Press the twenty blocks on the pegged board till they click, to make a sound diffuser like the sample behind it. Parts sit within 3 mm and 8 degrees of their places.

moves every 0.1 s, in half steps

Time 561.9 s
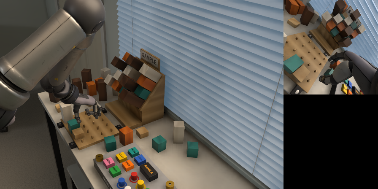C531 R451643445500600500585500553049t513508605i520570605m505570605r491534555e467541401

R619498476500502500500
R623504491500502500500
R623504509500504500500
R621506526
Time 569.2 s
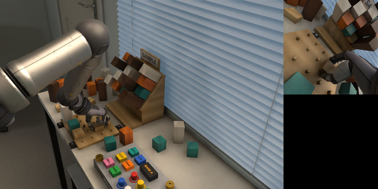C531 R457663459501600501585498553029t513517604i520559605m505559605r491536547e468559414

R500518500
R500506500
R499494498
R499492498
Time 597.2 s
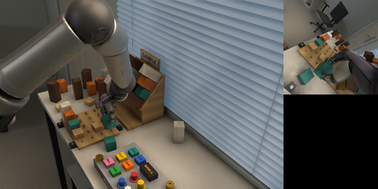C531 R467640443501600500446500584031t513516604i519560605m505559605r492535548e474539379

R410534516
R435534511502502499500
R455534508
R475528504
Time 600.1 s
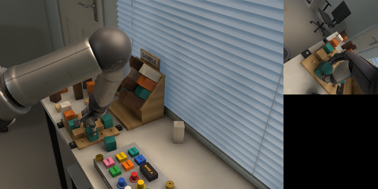C531 R453656445503600504445498584036t513513605i520562605m505561606r492536547e482554382

Rt500497500i500505500m500506500r500499504
Rt500499500r500498505
Rt500501500r500498506
Rr500499504
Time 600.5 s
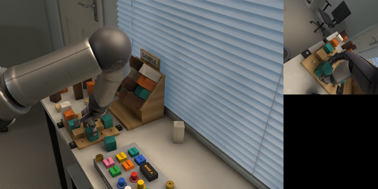C531 R453656445503600504445498584043t513511605i520566605m505567606r492534552e482554382

Rr500500503
R500502500r500500502
R500504500497502503500
R500506500
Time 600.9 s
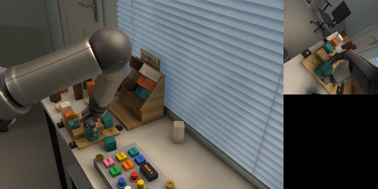C531 R453656445502600503446498584043t513511605i520567605m505567606r492534555e482554382

R500506500495502504500t500504500i500496500m500495500
R501508502494502502500t500505500i500495500m500494500
R501508502t500505500i500495500
R500504500497500503500t500505500i500495500m500494500
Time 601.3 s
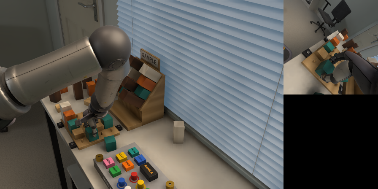C531 R453657445501600500447500585035t513515605i520562605m505562606r492534555e482554385

Rt500499500i500495500m500494500
Rt500504499i500499500m500498499
Rt501511498i500497499m500496498r500500498
Rt501517496i499494498m500494497
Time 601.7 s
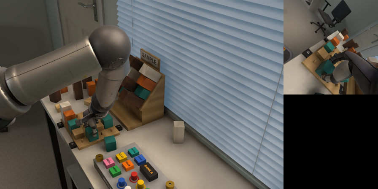C531 R453657445499600500446500584033t513515605i520561605m505561606r492534555e482554385

Rm500493497r500500497
R498500501t501516497i499492499m500491498
Rm500491498r500500498
Rr500500498
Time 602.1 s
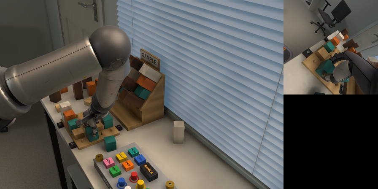C531 R453658445500600500446500584031t513517604i520561605m505561606r492534552e482554385

Rr500500498
hold
Rr500500498
R498502501
hold
Rr500501499
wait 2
R500502500t502525493i499488497m500487496r500501499
R500504500t503535487i498482495m499482493
R500510500t504535486r500501499
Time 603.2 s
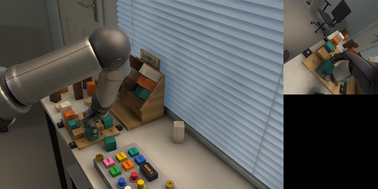C531 R453658445500600500446500584030t513517605i520560605m506560605r492535548e482555385

R500516500t504536485i498481494m499481492
R500522500
R500528500
hold
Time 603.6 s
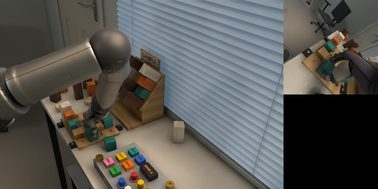C531 R453659445500600500446499584029t513517604i520559605m505559605r492536547e482556385

R499522498
R500510497
R500498497
R500494497
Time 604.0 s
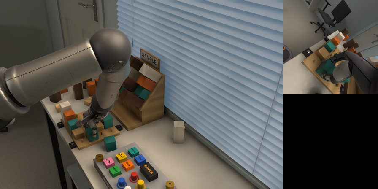C531 R453658445500600500446500584030t513517604i520559605m505559604r492536547e482556385

hold
R499496498
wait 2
R500498500t501520495i499490498m500490497
R500500500t500501500i500500501m500499500
Rt500499500i500501500m500501500
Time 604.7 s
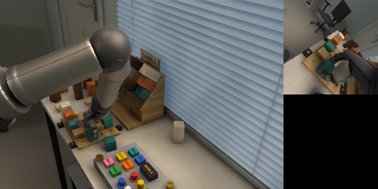C531 R453658445499600500446500584031t513516604i520561606m505560605r492536547e482555385

R499498498t500498500i500502500m500502500
R499488498t500497499i500503499m500503499
R502472499t500493500i500507500m500507500r500499502
R512458493500506500500t500495500i500507500m500507500r500499504
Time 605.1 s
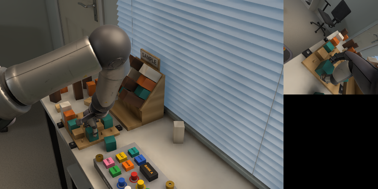C531 R454656445500600500446500584039t513513604i520565605m505564605r492536547e481553384

R526452484500512500500i500506500m500506500r500499504
R546458471500520500500t500498500m500503500r500499505
R564470462500524500500i500501500r500499504
R569486458500526500500r500499504
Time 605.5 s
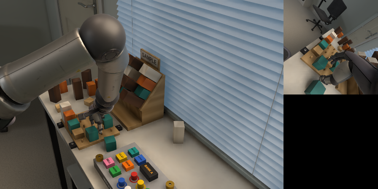C531 R461649441500600500456500590049t513509604i520570605m505570605r492534553e480546376

R564502462500524500500
R544516472499518498500
R524526486499510498500
R509524495
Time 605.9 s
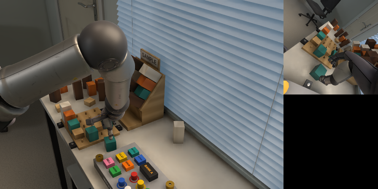C531 R470651435500600500467500594049t513508604i520570605m505570605r492534555e481548369

R503516500
R500510500
hold
hold
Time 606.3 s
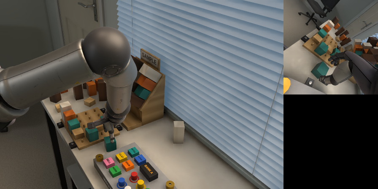C531 R471653435500600500467500594049t513508604i520570605m505570605r492534555e482550369

hold
R497514503
R495526504
R495534504500498500500
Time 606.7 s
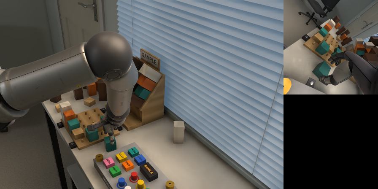C531 R471656435500600500467500594049t513508604i520570605m505570605r492534555e483552370

R497532503t500505500i500496500m500496500
R498524501t500506500i500495500m500495500
R498516501m500495500
R498508501t500504500i500495500m500495500
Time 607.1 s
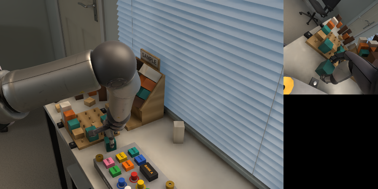C531 R471661435500600500466500594039t513514604i520566605m505565605r492534555e485557370

R498504501t500504500i500495500m500495500
Ri500495500m500495500
Rt500504500i500495500m500495500
Rt500501500i500499500m500499500
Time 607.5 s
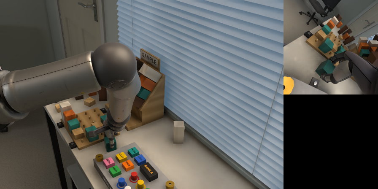C531 R471661435500600500466500594033t513515605i520561606m505561605r492534555e485558370

R498496501t500507499i500497499m500498499r500500499
R498482501t501513497i499495498m500496498r500500497
R497464503t501517497i499493499m500493498
R494438505t501515497i499493499
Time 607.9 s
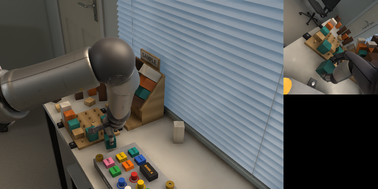C531 R471657435500600500466500594031t513517604i520561605m505561605r492534553e484555370

R492418512t501515497i499491499m500492498r500500498e463418512
R481406528500496500500i499491498r500500498
R472406545499492498500r500500498
R457426568499488498500
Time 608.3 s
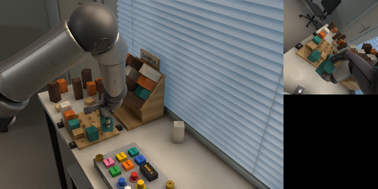C531 R467641441500600500463500593031t513517604i520561605m506561605r492534551e476540374

R447454584500486500500r500500498
R441488596500486500500
R439512600500484500500
R438528601502484499500r500501498
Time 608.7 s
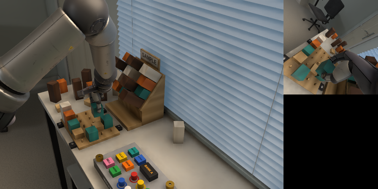C531 R457639458501600499455501589031t513517604i520561605m506561605r492534549e470537389

R438534598503484500500
R445538588503488500500
R454542573501490502500
R469544548500492500500r500501499
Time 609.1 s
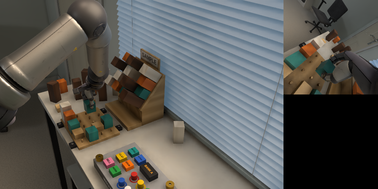C531 R448645472500600500448500586031t513517604i520561605m506561605r492535547e467545405

R482542525
R495532509502498499500
R498522501
hold
